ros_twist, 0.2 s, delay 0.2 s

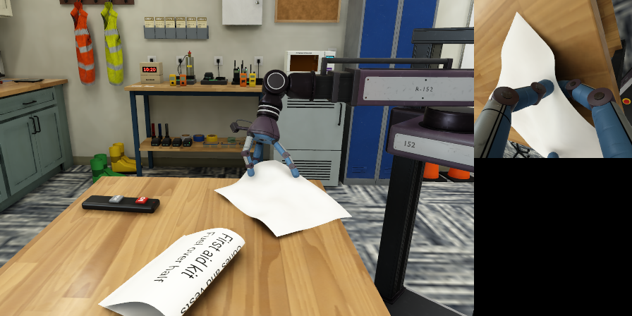R 524 -308 938, 48 17 -86, -87 22 -44, 69, tips 0 -8 146, 6 6 146, -96 55 128. Camera 1148 289 1260, -65 -69 -31, -73 68 1

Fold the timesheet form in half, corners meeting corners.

twist: {linear: {x: 0.066, y: -0.043, z: 0.000}, angular: {x: 0.01, y: 0.04, z: 0.59}}
gripper: {position: 0.054}
thumb: {thumb_x: 0.000, thumb_y: 0.000, thumb_z: 0.000}
index: {index_x: 0.000, index_y: 0.000, index_z: 0.000}
middle: {middle_x: 0.000, middle_y: 0.000, middle_z: 0.000}
